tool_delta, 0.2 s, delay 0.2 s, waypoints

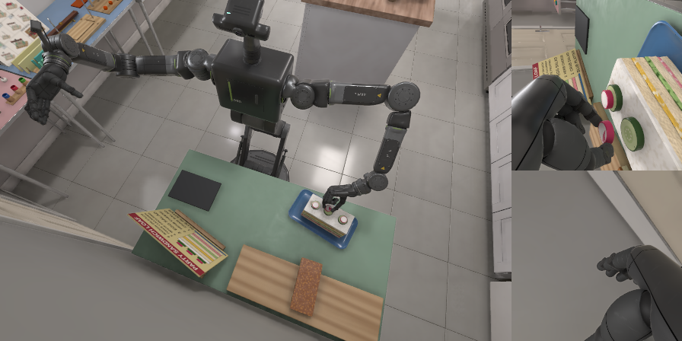R -560 518 445, 66 18 -73, -73 -5 -68, 96, tips 15 -12 123, 21 106 124, 4 106 125, -13 107 122, -28 104 102. L 289 1003 289, -34 70 -62, 88 0 -47, 11, tips 15 -29 124, 15 -66 125, 7 -43 72, -10 -41 64, -22 -39 57. Base. Camera 1993, -2 91 42, 100 2 0

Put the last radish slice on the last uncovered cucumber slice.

R500501500500500500500 L517510512499501499497t500498500i500503499m500500500r500500500l500500500 B500500500
